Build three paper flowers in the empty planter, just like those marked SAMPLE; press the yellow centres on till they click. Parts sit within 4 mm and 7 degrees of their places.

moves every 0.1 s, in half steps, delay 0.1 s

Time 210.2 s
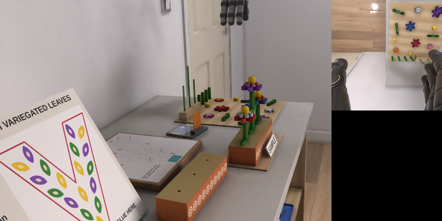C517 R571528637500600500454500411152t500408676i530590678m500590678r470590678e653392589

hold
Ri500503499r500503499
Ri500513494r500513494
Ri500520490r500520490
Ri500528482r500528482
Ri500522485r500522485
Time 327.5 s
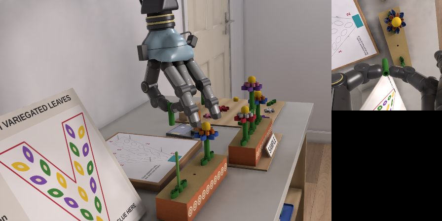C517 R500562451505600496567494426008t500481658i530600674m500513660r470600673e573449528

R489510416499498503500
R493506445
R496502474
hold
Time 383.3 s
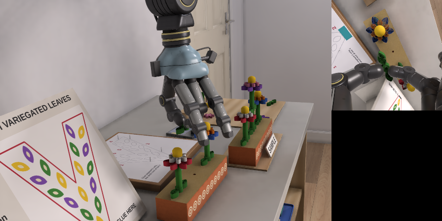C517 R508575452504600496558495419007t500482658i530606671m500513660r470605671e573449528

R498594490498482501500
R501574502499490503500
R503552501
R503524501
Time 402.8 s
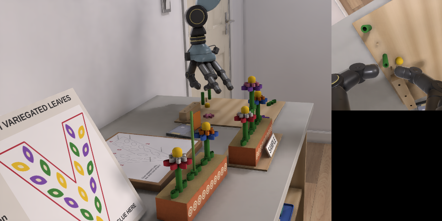C517 R531592622504600495558494419027t500474657i530624657m500524660r470625657e611442626

R502528499t500505500m500495500
R502534499m500495500
R500524500m500495500
R500512500t500503500m500495500
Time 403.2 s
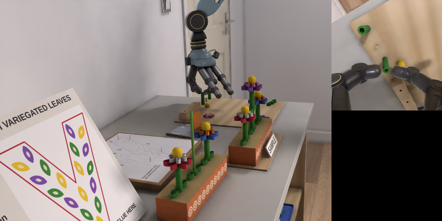C517 R532598622504600495558494419017t500478658i530624657m500519660r470625657e609446626

R500504500t500503500m500495500
Rt500503500m500495500
Rt500504500m500495500
Rt500504500m500495500
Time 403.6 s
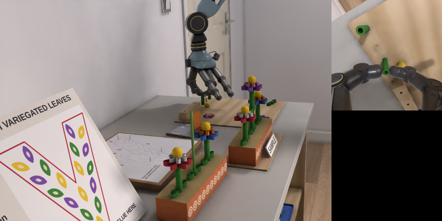C517 R532599622504600495558494419009t500481658i530624657m500514661r470625657e609446626

Rt500500499i500500501m500498498
R500498500t500501498i500495504m500495496r500496503
R500482500i500493506r500492507
R499462498t500504499i500492506m500495498
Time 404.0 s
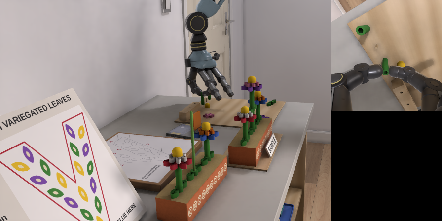C517 R532597622504600495558494419008t500481657i530620660m500512659r470621660e609445626

R500440494t500504499i500492506r500492506
R497430482i500492506r500493505
R491426454500498500500i500492505m500495498r500495504
R486432426i500492505r500493505e506456466
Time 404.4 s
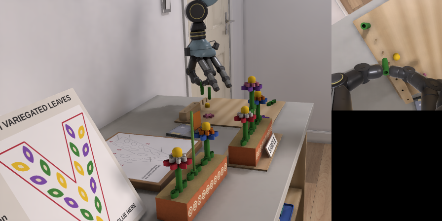C517 R531584618503600496558495419008t500482658i530611667m500513660r470613667e613436622

R483444401500498500500i500492505r500494504
R482456393499498498500i500493504r500498501
R480464388499496498500i500494504r500499500
R481470385r500498501
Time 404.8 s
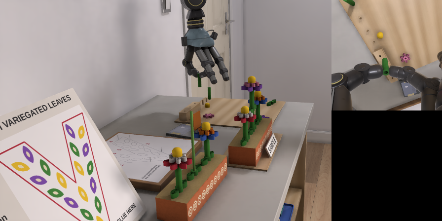C517 R527574597504600496559495420007t500482658i530603672m500513660r470608670e611429612

R481474385
R480476383500498500500i500498501r500495502
R480476383500496500500
R480476383r500497502
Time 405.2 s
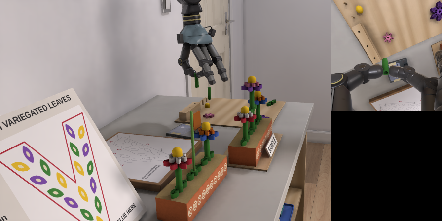C517 R523569573503600496561495421007t500482658i530600674m500513660r470603672e605425600

R481476385497498499500r500497502
R481476385497498499500
R481476385498496501500
R480476383
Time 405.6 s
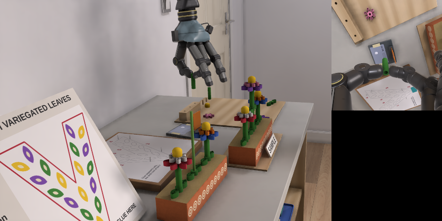C517 R519564549504600496562494422007t500482658i530599674m500513660r470600674e599424589

R478476384500498500500
R479476386500498500500
R481476385500496500500
R481476385
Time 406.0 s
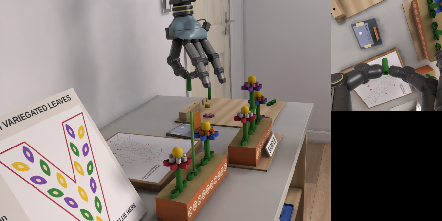C517 R514559525504600496564494423007t500482658i530600674m500513660r470600674e594424576

R481476385
R480476383498498501500
R480476383498496501500
R481476385
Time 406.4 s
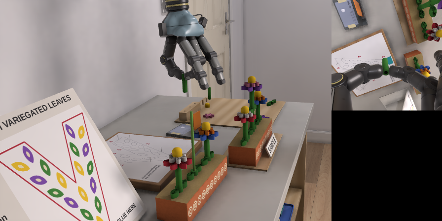C517 R510554501504600495565494424007t500482658i530600674m500513660r470600674e588427563

R481476385501498502500
R480476383501498502500
R480476383500496500500
R481476385
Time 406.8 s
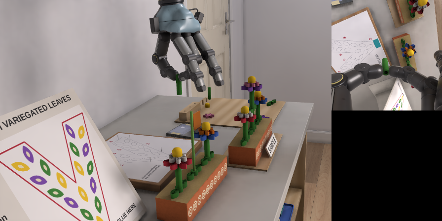C517 R506549477504600496566494425007t500482658i530600674m500513660r470600674e583431548

R480480390
R483484395499498503500
R486500422499496503500e482534449
R491510450e485528467
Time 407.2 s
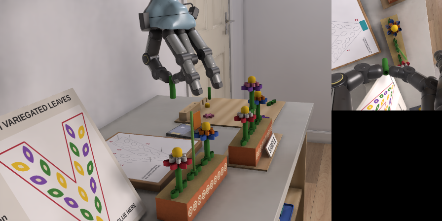C517 R502546456504600496568494427007t500482658i530600674m500513660r470600674e579438534

R496512480e489518487
Re498504494
R503500501
hold
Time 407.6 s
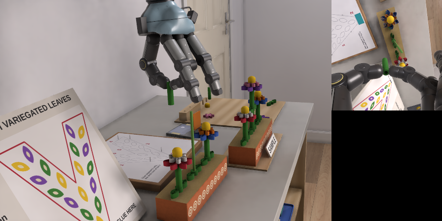C517 R501548453504600496568494427007t500482658i530600674m500513660r470600674e577441532

R504500499
R523502489
R546504480
R550506478
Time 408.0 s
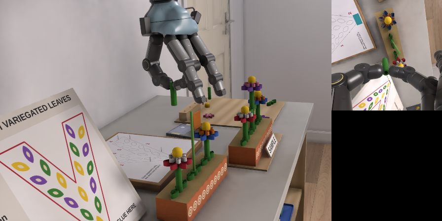C517 R506548451504600495568494427007t500482658i530600674m500513660r470600674e579438532

R538506483
R522508491
R513506495
R506502498
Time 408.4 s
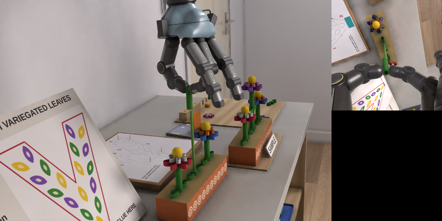C517 R512550449503600496568494427007t500482658i530600674m500513660r470600674e580436531

hold
hold
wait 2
R501502502
hold
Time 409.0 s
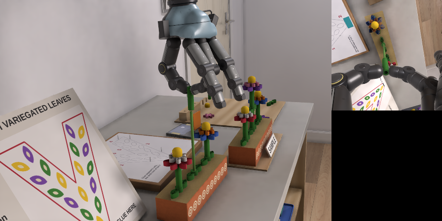C517 R512550448504600495568494427007t500482658i530600674m500513660r470600674e580436531

R501506502
R500510500
R502512499
R502512499
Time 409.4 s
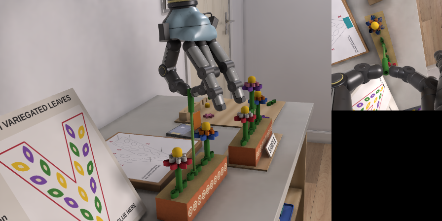C517 R512552448504600495568494427007t500482658i530600674m500513660r470600674e580437531

R501510502
R501510502
hold
hold
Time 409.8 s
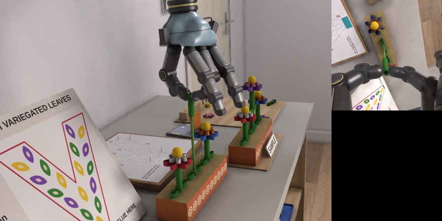C517 R512554449504600495568494427007t500482658i530600674m500513660r470600674e579438531

hold
R500520500
R498542501
R498562501
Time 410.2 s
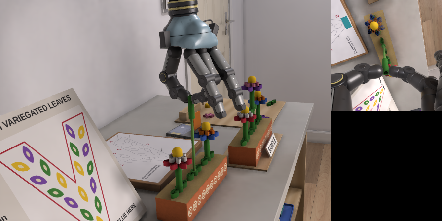C517 R512558448504600496568494427007t500482658i530600674m500513660r470600674e578440530

R498568501
R503574501
R500574500
R502570499
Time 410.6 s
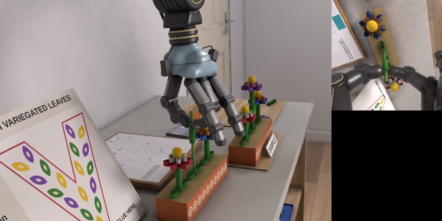C517 R512573448504600496568494427007t500482658i530600674m500513660r470600674e574447528

R501562502
R501550502
R501536502
R500520500
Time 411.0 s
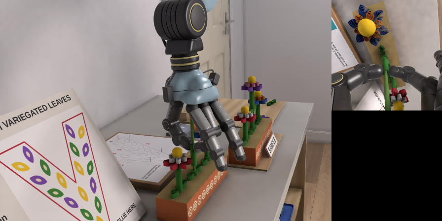C517 R512584449504600496568494427007t500482658i530600674m500513660r470600674e572453527

hold
hold
hold
hold
Rt500501500m500497499
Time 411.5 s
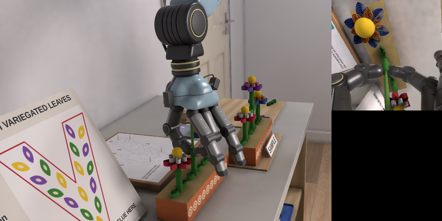C517 R512585448504600495568494427007t500482658i530600674m500513660r470600674e571453526

R501500502t500500501m500499500
Rt500499500m500501500
hold
R500500500t500499499m500501499
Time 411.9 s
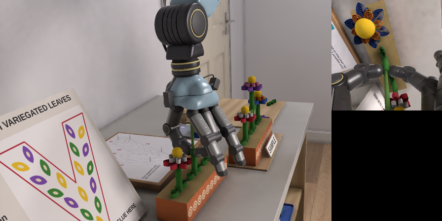C517 R512585449504600495568494427010t500481658i530600674m500514661r470600674e571453526

R500496500t500498499m500501499
R500482500t500494500i500502499m500506500r500502499
R500460500t500493500i500513492m500508500r500513492
R500434500t500496500i500516490r500516490
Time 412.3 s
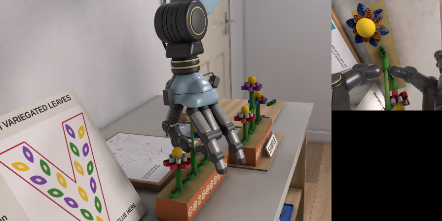C517 R512581448504600495568494427019t500476658i530602673m500519660r470603673e572451527

R501416502t500499500i500518488r500516489
R503398503t500501500i500513490m500501500r500513490
R505390507499498498500i500509493r500509492
R511388517i500506495r500506495
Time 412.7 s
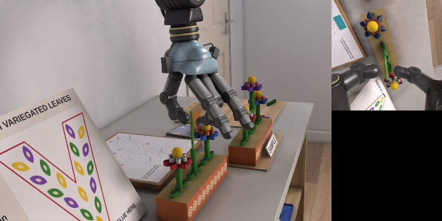C517 R512561449503600495569494427023t500475658i530621660m500522660r470621660e578440530

R521394531501498497500r500504497
R535408551502498499500e543434550
R548428567
R555456586
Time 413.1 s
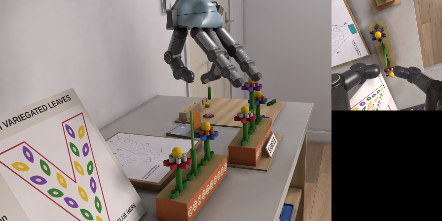C517 R518543458503600495569495428023t500476658i530624657m500522660r470625657e587426540

R561478594501498497500
R564500597
R566512597
R566518597499498498500
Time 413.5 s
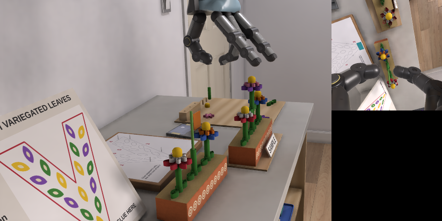C517 R531541478503600496570495429023t500476658i530624657m500522660r470625657e599414553

R565520595
R564520597501498497500
R563520596501498497500
R563520596
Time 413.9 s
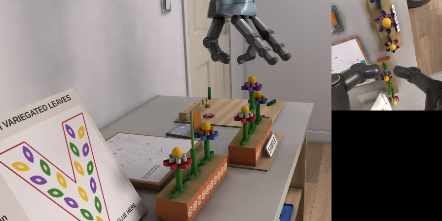C517 R545545497503600496571494430023t500476658i530624657m500522660r470625657e610407563

R562520598
R560518599
R558518598500498500500
R556520598
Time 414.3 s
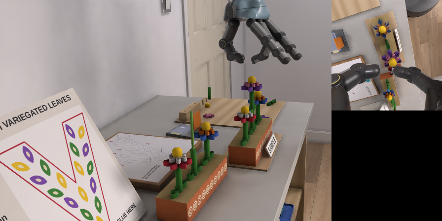C517 R557549517503600495572494431023t500476658i530624657m500522660r470625657e621401572

R554520599501498497500
R551520603501498497500
R549520603
R547518604
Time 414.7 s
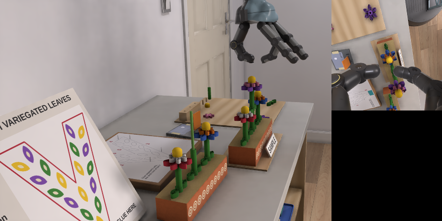C517 R568554538504600495573494432023t500476658i530624657m500522660r470625657e631398580

R545518605502498499500
R543520605
R542520606
R541520604500498500500
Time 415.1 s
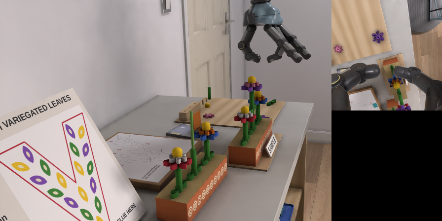C517 R577558560504600496574494433023t500476658i530624657m500522660r470625657e640397588

R541520604
R543520605
R541522604502500499500
R540532602502498499500
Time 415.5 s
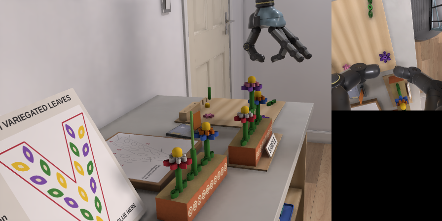C517 R586562582504600495574494434023t500476658i530624657m500522660r470625657e648398598

R538544597
R535558589502498499500
R531572580
R525588565
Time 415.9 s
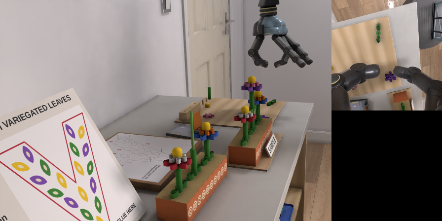C517 R593574600505600495575493435023t500476658i530624657m500522660r470625657e648405610

R517598549503498501500
R510604531
R507600517
R503580507
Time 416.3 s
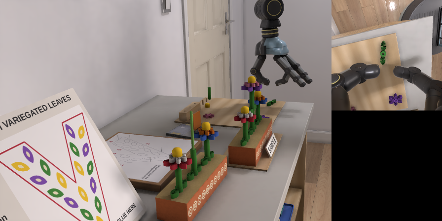C517 R596594608504600495576494435023t500476658i530624657m500522660r470625657e635418620

R499554503502498499500
R500526500
R500508500
R499500498
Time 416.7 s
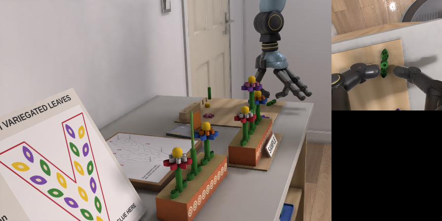C517 R596602609505600496577494436023t500476658i530624657m500522660r470625657e628423621

hold
hold
hold
R498516501t500503500m500496500
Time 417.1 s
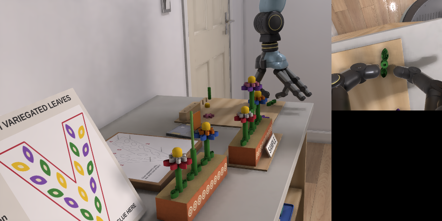C517 R596602609505600496577494436023t500476658i530624657m500522660r470625657e627423620

R494530502500502500500t500505500m500495500
R496526500m500495500
R498510501t500504500m500495500
Rt500503500m500495500
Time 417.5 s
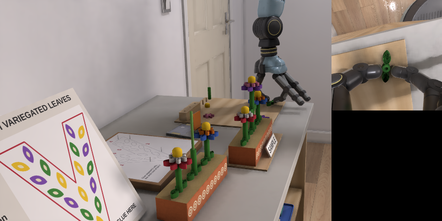C517 R596606609505600496576494435013t500480658i530624657m500517660r470625657e623426620

Rt500503500m500495500
Rt500504500m500495500
Rt500499499m500499499
Rt500501498i500497503m500496497r500498502
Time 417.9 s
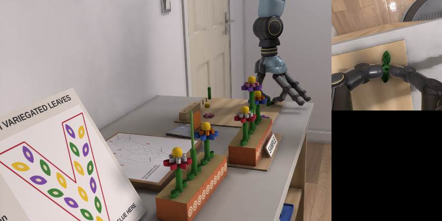C517 R596606609505600496576494435008t500482658i530624657m500514661r470625657e623426620

Ri500493506r500494505
Rt500503499m500496498r500492506
Ri500494505r500493506
R500490500i500494505r500492506
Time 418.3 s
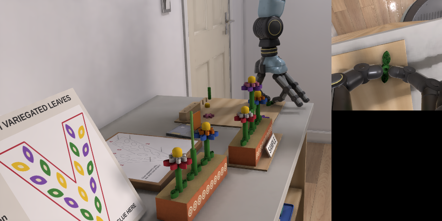C517 R596606609505600496576494435008t500481658i530618663m500513660r470617663e623426620

R500472500i500494504r500492506
R500446500501498502500i500497502r500496503
R500420500r500497502
R499400498500496500500i500496502r500498501
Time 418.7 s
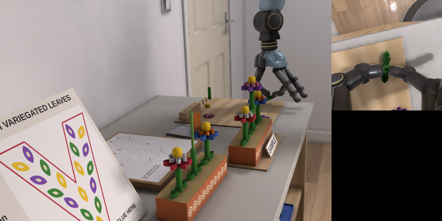C517 R595596609504600497577495436008t500481658i530613667m500513660r470612668e632419619

R499390496
R496388489499496498500
R491390478i500496502r500497501
R485396463497496499500
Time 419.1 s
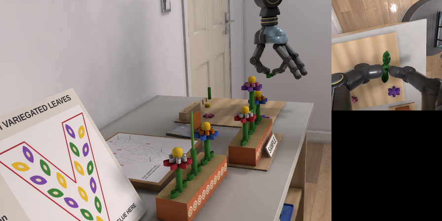C517 R594573607504600498578495438008t500482658i530608669m500513660r470608669e651405611

R477406447r500497502
R470422428498496501500
R462438414
R458456403497496499500
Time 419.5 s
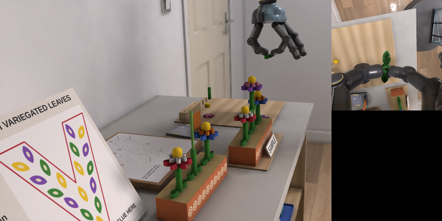C517 R589556593504600498580495440008t500482658i530606670m500513660r470606671e657396599

R456470399
R455482395497496499500
R456488393
R456492393498496501500
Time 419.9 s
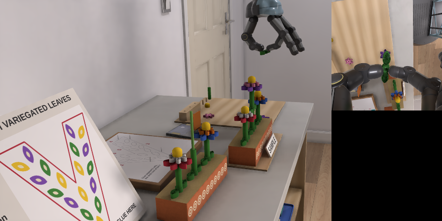C517 R580551572505600497581494442008t500482658i530606670m500513660r470606671e650395591

R455492395
R455492395498496501500
R455492395
R453492396500496500500
